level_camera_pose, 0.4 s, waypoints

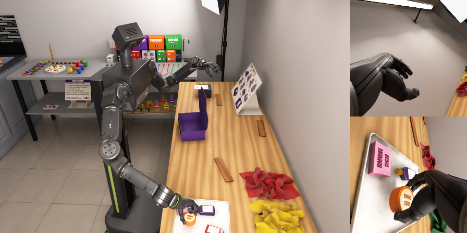R 36 982 796, 26 93 -27, 72 0 70, 52, tips 13 3 104, 20 68 105, 5 67 105, -8 34 51, -18 33 46. L 231 656 1633, 46 57 -68, -32 82 48, 32, tips 12 -18 104, 18 -61 105, 4 -62 105, -11 -62 102, -23 -64 91. Base. Camera 1037, -2 51 86, 100 3 0
R509746449526593473572500570052t500500500i500500500m500500500r500500500l500500500 L558664658546557432468582548032t500500500i500500500m500500500r500500500l500500500 B500500500

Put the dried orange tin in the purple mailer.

R509731449526593473572500570037t500516500i499494500m500493499r500500498l500500498 L558664658546558432468582548031m500501500
